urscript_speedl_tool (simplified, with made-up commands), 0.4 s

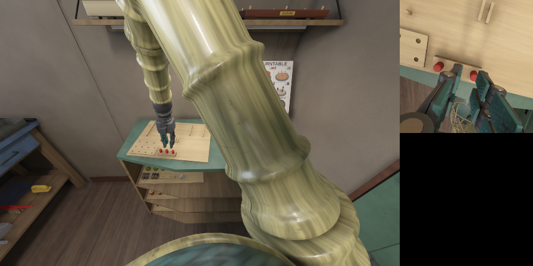R -168 513 550, -1 100 -3, 99 1 -15, 24. Camera 613, 0 63 78, 100 0 0

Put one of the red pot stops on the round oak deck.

speedl(in_tool([-0.011, -0.109, 0.039, -0.03, 0.07, -0.07]), a=5)
rq_move(201)
